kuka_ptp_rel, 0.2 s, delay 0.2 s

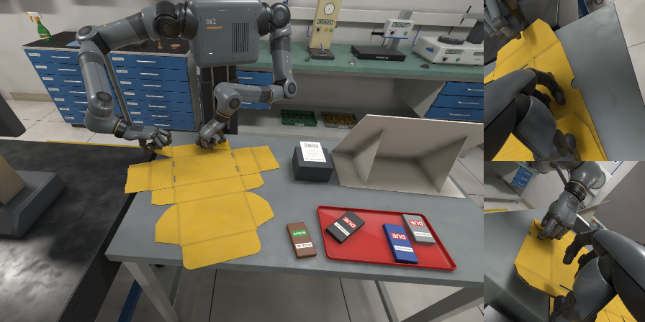R joints -23 76 1 108 135 -60 -93, 371 -333 46, 11 36 -93, 21 90 37, 30, tips 16 14 108, 27 77 109, 6 44 75, -13 40 67. L joints 23 12 -63 108 30 -78 -8, 351 -133 4, -1 16 -99, -12 98 16, 27, tips 17 -15 108, 26 -73 107, 6 -44 74, -13 -41 65. Torso joints 716. Base. Camera 1089 -254 584, -71 24 -66, 30 95 3

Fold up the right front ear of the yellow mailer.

R: PTP_REL {A1 -0.11, A2 -2.63, A3 0.32, A4 0.81, A5 1.46, A6 -0.49, A7 -0.90}
R: GRIP(23.1)
L: PTP_REL {A1 -0.02, A2 -0.07, A3 -0.14, A4 0.03, A5 -0.19, A6 -0.04, A7 0.14}
L: GRIP(26.9)
SET_base({forward 0.0, left 0.0, turn_left 0.06})
